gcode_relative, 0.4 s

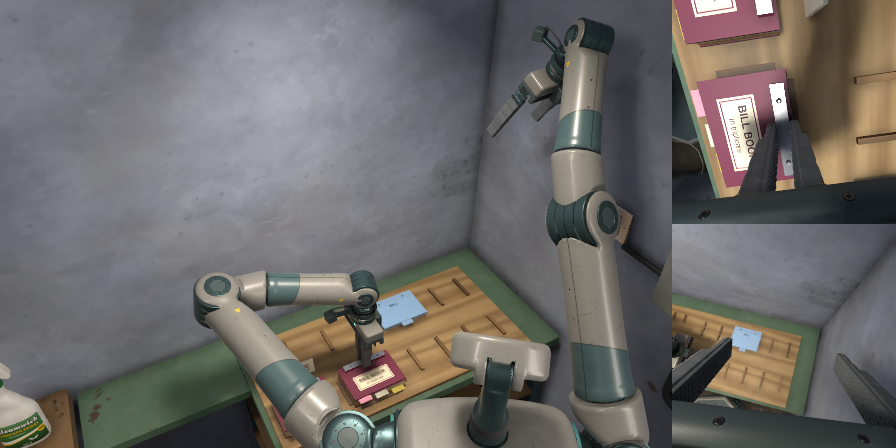R 671 -111 650, 39 34 -86, 59 -80 -4, 128. L 469 234 62, 1 1 -100, 87 50 1, 15. Base. Camera -530 170 1289, 79 9 -61, 8 -100 -5

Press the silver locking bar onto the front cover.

T1 G91 G1 X0.3 Y0.0 Z-0.2
T2 G91 G1 X-0.3 Y0.7 Z2.7 A0.0 B0.0 C0.0 S41.8
